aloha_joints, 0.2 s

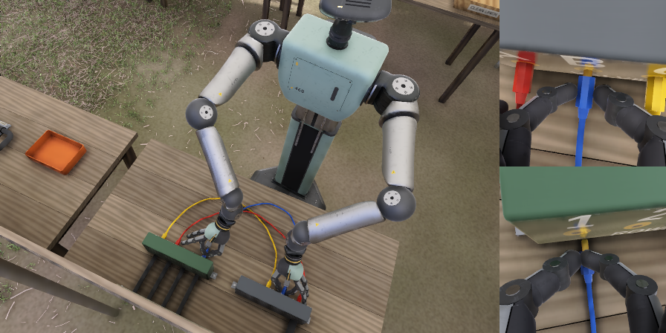R joints 83 10 -125 73 -46 -32 -120, 683 -103 900, 57 -13 -81, 3 -98 17, 0, tips 0 -10 145, 23 93 137, 0 5 146, -23 92 138. L joints 84 25 -124 83 -47 -35 -116, 656 217 898, 51 20 -83, 15 -98 -14, 13, tips 0 18 144, 23 -78 144, 0 -12 146, -23 -78 145. Torso joints 880. Base. Camera 941 143 2148, -46 -20 -86, -49 87 6
[1.462, 0.429, -2.167, 1.447, -0.817, -0.603, -2.023, 0.10, 0.000, 0.018, 0.144, 0.023, -0.078, 0.144, 0.000, -0.012, 0.146, -0.023, -0.078, 0.145, 1.451, 0.172, -2.188, 1.275, -0.798, -0.550, -2.094, 0.00, 0.000, -0.010, 0.145, 0.023, 0.093, 0.137, 0.000, 0.005, 0.146, -0.023, 0.092, 0.138, 0.880, 0.000, 0.000, 0.000]

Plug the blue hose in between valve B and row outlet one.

[1.465, 0.440, -2.171, 1.477, -0.815, -0.619, -2.019, 0.10, 0.000, 0.020, 0.144, 0.023, -0.078, 0.145, 0.000, -0.012, 0.146, -0.023, -0.079, 0.145, 1.452, 0.174, -2.188, 1.280, -0.799, -0.553, -2.091, 0.00, 0.000, -0.007, 0.143, 0.023, 0.096, 0.135, 0.000, 0.001, 0.145, -0.023, 0.092, 0.138, 0.880, 0.000, 0.000, 0.000]
